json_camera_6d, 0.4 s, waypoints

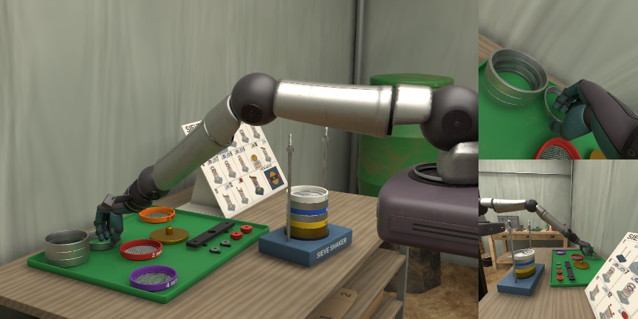R -323 196 1436, -20 90 38, -74 -39 55, 20, tips 15 30 124, 21 64 125, 4 64 125, -12 65 122, -28 67 109. Base. Camera 551, 0 -97 -23
{"arm": {"position": [-0.323, 0.196, 1.436], "rotation": [-0.646, 0.173, -0.743, -0.737, -0.394, 0.549], "gripper": 0.020, "thumb": [0.015, 0.030, 0.124], "index": [0.021, 0.064, 0.125], "middle": [0.004, 0.064, 0.125], "ring": [-0.012, 0.065, 0.122], "little": [-0.028, 0.067, 0.109]}, "base": [0.000, 0.000, 0.000]}

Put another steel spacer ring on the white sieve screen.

{"arm": {"position": [-0.323, 0.204, 1.438], "rotation": [-0.645, 0.173, -0.744, -0.738, -0.395, 0.548], "gripper": 0.020, "thumb": [0.015, 0.029, 0.124], "index": [0.021, 0.064, 0.125], "middle": [0.004, 0.065, 0.126], "ring": [-0.012, 0.065, 0.122], "little": [-0.027, 0.068, 0.109]}, "base": [0.000, 0.000, 0.000]}
